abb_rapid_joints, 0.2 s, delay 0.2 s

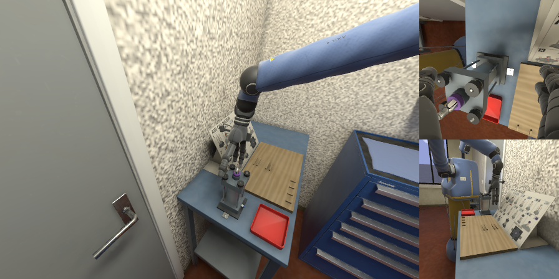R joints 124 19 -121 109 -54 43 -158, 622 21 174, -32 12 -94, 88 -33 -35, 152, tips 0 -95 175, 15 91 178, -15 91 178. Torso joints 634. Base. Camera 143 15 619, 81 17 -56, 20 -98 0
MoveAbsJ [124.0,19.3,-121.0,109.2,-53.9,43.0,-157.6], vmax, fine, tool0;
g_MoveTo 152.3;
Set_thumb [0.0,-95.4,175.2];
Set_index [15.2,90.9,177.9];
Set_middle [-15.2,90.6,178.0];
Set_torso [633.8];
Set_base [0.0,0.0,0.0];

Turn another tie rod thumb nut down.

MoveAbsJ [124.7,19.5,-123.2,107.8,-53.6,43.5,-159.7], vmax, fine, tool0;
g_MoveTo 144.9;
Set_thumb [0.0,-86.4,178.7];
Set_index [15.2,91.0,177.6];
Set_middle [-15.2,90.8,177.6];
Set_base [0.1,0.0,0.0];
